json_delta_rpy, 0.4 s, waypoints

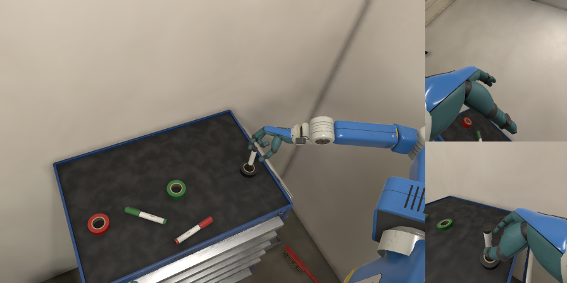R 497 -375 103, 32 57 -76, 87 -49 0, 25, tips 15 19 124, 16 74 125, 6 44 74. L 516 186 292, 25 -97 6, -90 -26 -35, 96, tips 15 12 123, 21 -106 124, 4 -106 125. Camera 417 310 1004, 20 -57 -79, -89 -44 9

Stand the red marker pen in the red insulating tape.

{"right": {"position": {"x": -1.9, "y": 21.2, "z": 73.5}, "rotation": {"roll": -0.1, "pitch": -0.4, "yaw": 0.5}, "thumb": {"thumb_x": 0.1, "thumb_y": 0.1, "thumb_z": 0.0}, "index": {"index_x": 0.0, "index_y": -0.1, "index_z": 0.0}, "middle": {"middle_x": -0.2, "middle_y": -0.4, "middle_z": -0.3}}, "left": {"position": {"x": -0.7, "y": 0.2, "z": 0.2}, "rotation": {"roll": -0.1, "pitch": -0.1, "yaw": 0.0}}}
